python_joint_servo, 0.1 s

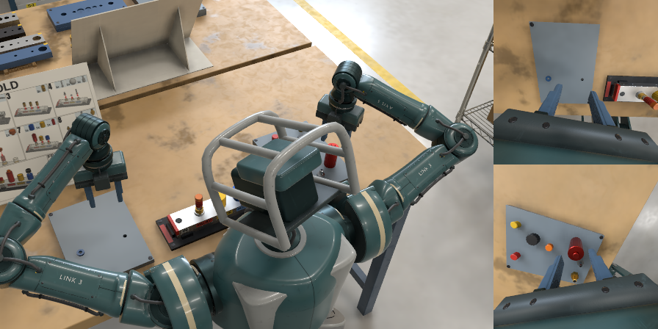R joints 143 81 -117 119 -71 108 -81, 330 -366 108, 0 0 -100, -86 -50 0, 48. L joints 123 57 -94 112 116 -104 47, 378 242 145, 1 0 -100, -19 -98 0, 50. Torso joints 255. Base. Camera -505 400 1138, 60 -36 -72, -48 -87 3
right.servo_j([2.494, 1.406, -2.050, 2.076, -1.232, 1.878, -1.411])
right.gripper.move(0.048)
left.servo_j([2.145, 0.989, -1.646, 1.953, 2.017, -1.818, 0.813])
left.gripper.move(0.050)
torso.move(0.255)
base.move(0.000, 0.000, 0.000)

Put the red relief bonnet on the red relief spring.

right.servo_j([2.465, 1.426, -2.060, 2.100, -1.263, 1.850, -1.412])
